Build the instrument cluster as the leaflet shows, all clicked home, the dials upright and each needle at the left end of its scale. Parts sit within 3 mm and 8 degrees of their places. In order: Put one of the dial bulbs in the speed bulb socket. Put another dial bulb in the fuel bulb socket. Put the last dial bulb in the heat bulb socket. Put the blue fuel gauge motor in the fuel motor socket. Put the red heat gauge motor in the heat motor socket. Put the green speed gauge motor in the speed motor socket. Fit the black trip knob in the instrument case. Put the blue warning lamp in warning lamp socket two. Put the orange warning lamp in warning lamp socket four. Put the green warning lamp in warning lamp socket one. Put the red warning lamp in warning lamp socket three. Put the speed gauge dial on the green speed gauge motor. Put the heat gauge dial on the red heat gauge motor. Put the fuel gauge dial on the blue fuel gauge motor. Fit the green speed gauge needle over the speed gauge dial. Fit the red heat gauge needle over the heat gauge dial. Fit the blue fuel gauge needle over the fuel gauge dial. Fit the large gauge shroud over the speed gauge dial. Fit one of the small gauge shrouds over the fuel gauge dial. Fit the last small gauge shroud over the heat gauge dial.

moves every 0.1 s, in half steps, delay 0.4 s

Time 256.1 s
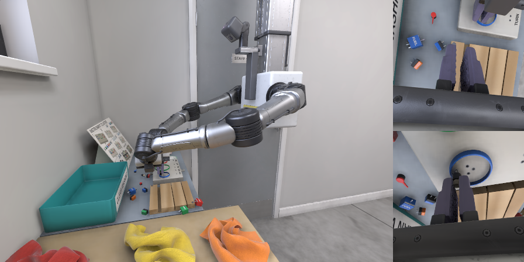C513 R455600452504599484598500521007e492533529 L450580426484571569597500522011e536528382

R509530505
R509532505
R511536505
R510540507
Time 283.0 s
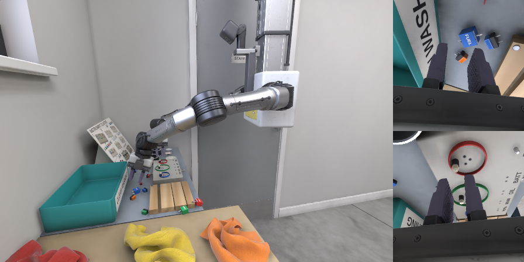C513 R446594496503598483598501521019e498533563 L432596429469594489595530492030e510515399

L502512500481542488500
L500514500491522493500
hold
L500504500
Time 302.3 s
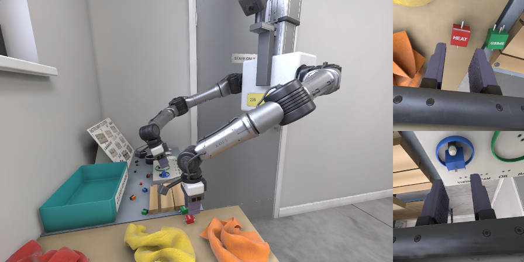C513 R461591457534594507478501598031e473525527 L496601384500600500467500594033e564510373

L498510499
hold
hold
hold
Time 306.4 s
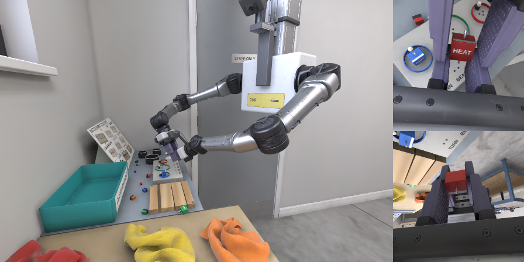C513 R471579468541587472556500583031e475521557 L470585468429551548556500583023e560537393

hold
hold
L500500500502500501510
hold
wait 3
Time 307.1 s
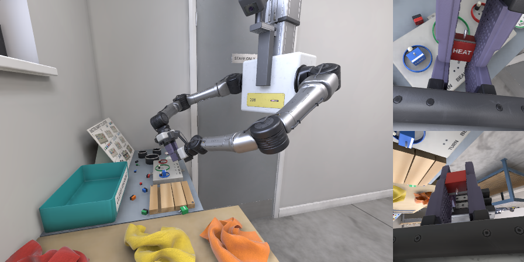C513 R471579468541587472556500583022e475521557 L470585469429551548556500583023e561538393

hold
R496502507499496504500 L504500498
R489508519499488510500 L512500492
R477518540501472524500 L522502480501496496500
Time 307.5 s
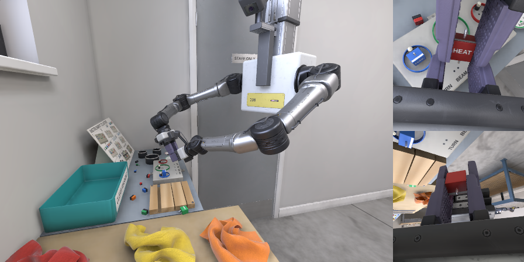C513 R471579468541587472556500583022e475521557 L470585469428550548556500583033e561538393

R460528566502454538500 L535504464506492490500
R445534587504440548500 L537508447515482473517
R439538600510430550500e509474542 L528512432526468454500e516470453
R441538594514432548500 L518514423535454440500e508462460
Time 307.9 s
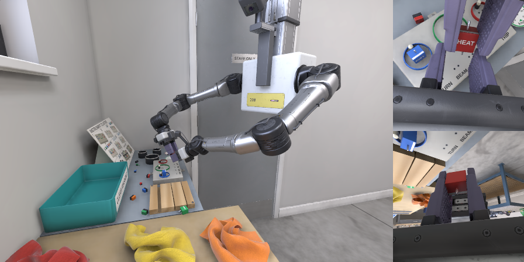C513 R469580471539589474551503586022e475521558 L472585468428550548556500583033e562538392

R446536583516440540500 L511516418538442433500e507468467
R463536563514454527500 L512516414537434432500e509480474
R480534536508472515500 L512516414533430433500
R491526514504488508500 L511516415527428437500
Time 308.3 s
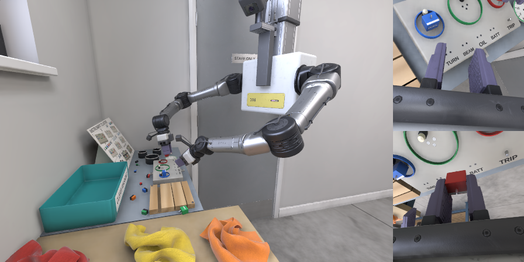C513 R458587489515598490507509599022e477518566 L478587456433560544538477589033e567537384

R497520503 L511516415523424438500
R500510500 L512516414519420443500e502492491
R500504500 L512514414515416445500e500490494
L511512415511414449500e493490499
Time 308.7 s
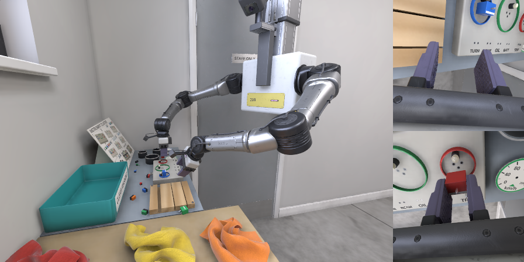C513 R451595499499600499478500597022e478517570 L481591437450581532469449580050e570532378

L511512415506410453500e493490502
L513514417500410456500e488490505
L514514415495408459500e484490510
L512516421491414464500
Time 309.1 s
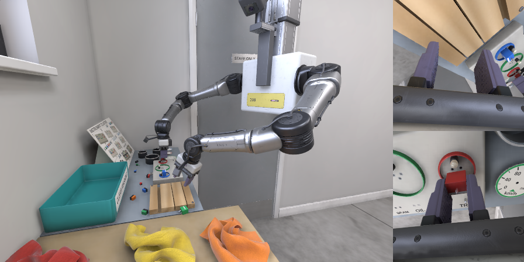C513 R451596500498600500478500597022e478517570 L484593421468592521420461545050e570531376

L510518432489426473500
L507520451490446481500
L505518473493470489500
L501512490498488496500
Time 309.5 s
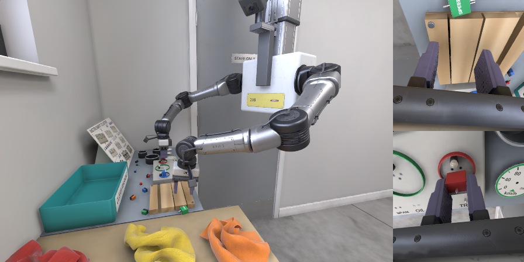C513 R451596500498600500478500598022e478517570 L487597402491599506403492478050e567529378

hold
hold
hold
R500502500
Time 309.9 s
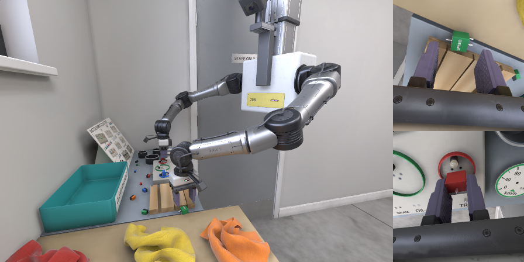C513 R451596500498600500478500598022e479517570 L488600395499600500411500454050e565530381

R501504498
R501508498
R501510498
R500512500
R500512500
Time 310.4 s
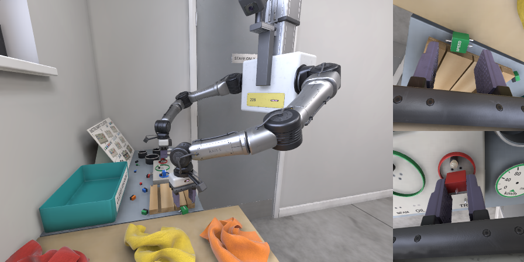C513 R451597500498600500478500598022e479517570 L488601395499600501412500453050e565530381

R500512500
R502512501
R503516500
R504518501
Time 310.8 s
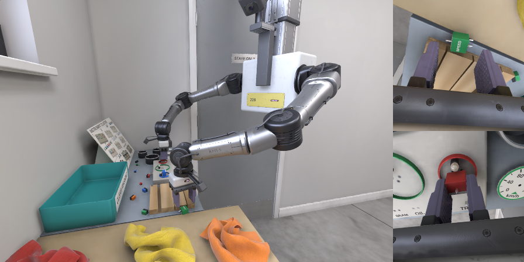C513 R451599499498600500478500598022e478518569 L488600395499600501411500454050e565530381

R507522501
R509524502
R510528503
R513532503
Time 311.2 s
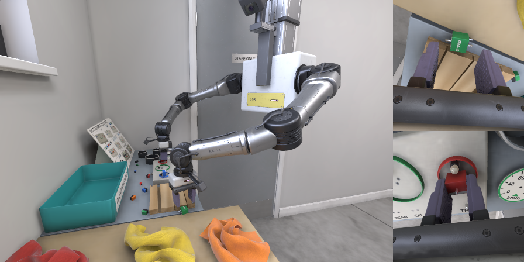C513 R451600499498600499478500598022e479519569 L488600395499600501411500454050e565530381

R513534503
R515534504
R506502500500500500500
R503502500501500496500
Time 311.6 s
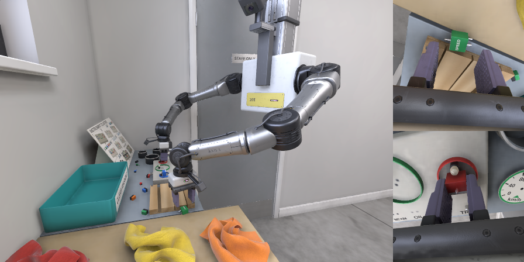C513 R451601499497600499478500598022e479519569 L488600395499600501411500454050e565530381

hold
hold
hold
hold
